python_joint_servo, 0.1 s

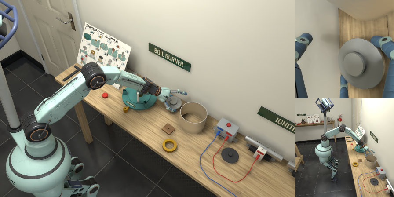R joints 11 47 77 88 -17 110, 727 -230 47, 63 -44 -64, -51 37 -77, 120, tips 0 -75 147, 56 30 146, -57 31 146. Torso joints 254. Base. Camera -105 -920 1330, 42 49 -76, 76 -66 0
arm.servo_j([0.198, 0.826, 1.343, 1.529, -0.294, 1.920])
arm.gripper.move(0.120)
arm.move_thumb(0.000, -0.075, 0.147)
arm.move_index(0.056, 0.030, 0.146)
arm.move_middle(-0.057, 0.031, 0.146)
torso.move(0.254)
base.move(0.000, 0.000, 0.000)

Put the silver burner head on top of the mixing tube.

arm.servo_j([0.205, 0.776, 1.367, 1.578, -0.273, 1.848])
arm.gripper.move(0.105)
arm.move_thumb(0.000, -0.076, 0.146)
arm.move_index(0.026, 0.024, 0.145)
arm.move_middle(-0.028, 0.024, 0.145)
